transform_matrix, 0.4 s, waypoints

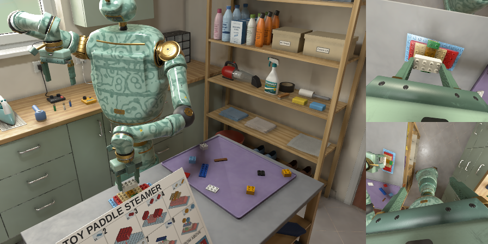R 403 -85 446, 0 0 -100, 0 -100 0, 110. L 497 236 87, -1 0 -100, -84 55 1, 63. Base. Camera 1313 772 838, -83 -31 -45, -35 94 -1
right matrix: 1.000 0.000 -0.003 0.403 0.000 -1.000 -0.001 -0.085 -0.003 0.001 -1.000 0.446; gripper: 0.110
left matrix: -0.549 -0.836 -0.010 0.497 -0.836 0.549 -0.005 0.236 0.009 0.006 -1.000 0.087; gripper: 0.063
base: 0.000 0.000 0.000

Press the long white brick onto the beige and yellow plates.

right matrix: 1.000 0.000 -0.003 0.403 0.000 -1.000 -0.001 -0.084 -0.003 0.001 -1.000 0.446
left matrix: -0.567 -0.824 -0.003 0.501 -0.824 0.567 -0.009 0.229 0.009 -0.003 -1.000 0.063; gripper: 0.053
